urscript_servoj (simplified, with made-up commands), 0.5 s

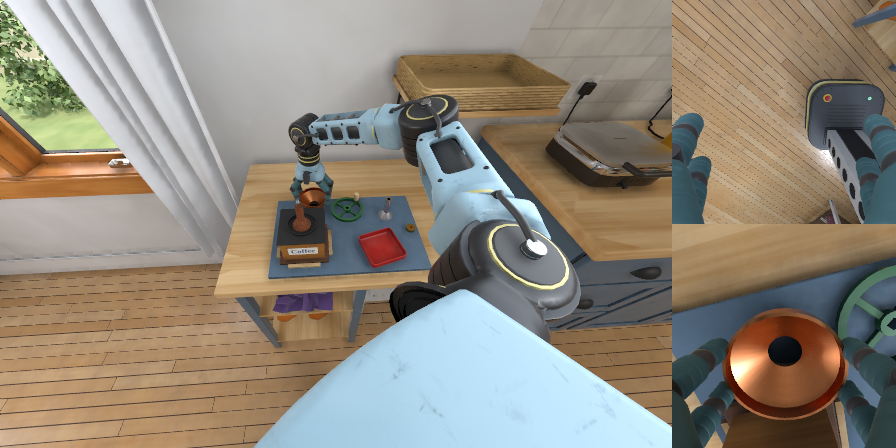R joints 94 53 -114 68 -79 72 -22, 546 -402 859, 0 0 -100, -82 -57 0, 78, tips 19 -46 131, 19 48 131, -19 49 131, -19 -46 131. L joints -56 84 77 128 -79 109 -56, 328 373 1045, 0 0 -100, 0 -100 0, 112, tips 19 66 131, 19 -66 131, -19 -66 131, -19 66 131. Torso joints 681. Base. Head -46 50. Camera 107 -56 1377, 45 -46 -76, -72 -70 0
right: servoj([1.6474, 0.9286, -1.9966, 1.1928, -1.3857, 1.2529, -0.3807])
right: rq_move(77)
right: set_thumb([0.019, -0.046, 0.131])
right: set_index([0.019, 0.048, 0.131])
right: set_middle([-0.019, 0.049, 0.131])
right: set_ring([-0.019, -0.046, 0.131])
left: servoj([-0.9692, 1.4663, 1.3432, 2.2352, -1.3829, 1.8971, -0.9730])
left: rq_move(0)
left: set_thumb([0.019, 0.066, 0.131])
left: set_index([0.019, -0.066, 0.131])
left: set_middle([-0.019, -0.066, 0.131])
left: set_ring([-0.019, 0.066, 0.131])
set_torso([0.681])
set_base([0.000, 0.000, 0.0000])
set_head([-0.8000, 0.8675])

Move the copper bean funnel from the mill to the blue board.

right: servoj([1.6416, 0.9265, -1.9971, 1.1927, -1.3885, 1.2455, -0.3815])
right: rq_move(111)
right: set_thumb([0.019, -0.042, 0.131])
right: set_index([0.019, 0.040, 0.131])
right: set_middle([-0.019, 0.042, 0.131])
right: set_ring([-0.019, -0.039, 0.131])
left: servoj([-0.9697, 1.4681, 1.3428, 2.2338, -1.3828, 1.8966, -0.9728])
set_base([0.000, 0.000, 0.0001])
